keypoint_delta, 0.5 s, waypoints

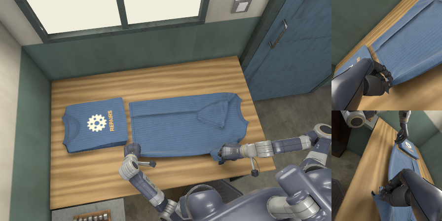R 318 1213 249, -4 100 1, -99 -4 12, 0, tips 14 40 126, 21 52 126, 3 53 125, -13 47 122, -28 49 109. L -129 1249 277, 1 100 -1, 5 -1 -100, 0, tips 17 -46 124, 26 -56 125, 4 -52 125, -12 -50 122, -28 -51 109. Base. Camera 1314, 1 92 39, 100 -2 0

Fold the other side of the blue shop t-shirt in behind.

R499456561494500500485497501t505542478i498476489m501489494r500500500l500500500 L497481529498501496499501505t503465479i495517492m501511495r500500500l500501500 B500500500
